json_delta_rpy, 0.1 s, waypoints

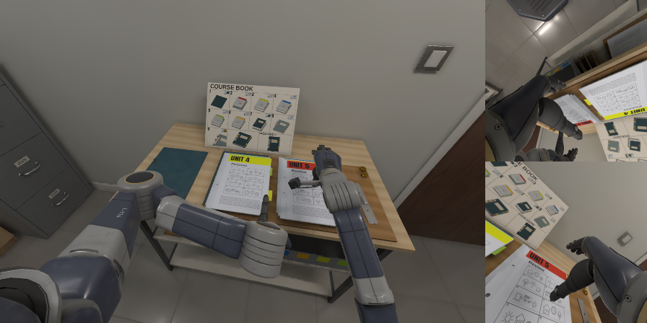R 646 -139 127, 57 -2 -82, 82 4 57, 96, tips 15 -12 123, 21 106 124, 4 106 125, -13 107 122, -28 104 102. L 426 2 120, 96 1 -28, 28 21 94, 96, tips 15 12 123, 21 -106 124, 4 -106 125, -13 -107 122, -28 -104 102. Base. Camera 116 15 594, 73 14 -66, 19 -98 0

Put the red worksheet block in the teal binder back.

{"right": {"position": {"x": 0.5, "y": 0.7, "z": 0.1}, "rotation": {"roll": 0.2, "pitch": 0.0, "yaw": -0.5}, "thumb": {"thumb_x": -0.1, "thumb_y": 0.1, "thumb_z": 0.0}, "index": {"index_x": 0.0, "index_y": -0.1, "index_z": 0.0}, "ring": {"ring_x": 0.0, "ring_y": -0.1, "ring_z": 0.0}}, "left": {"position": {"x": -38.6, "y": -48.3, "z": -17.5}, "rotation": {"roll": 10.2, "pitch": -1.0, "yaw": -19.8}}, "base": {"forward": 0.7, "left": 0.7, "turn_left": 0.0}}
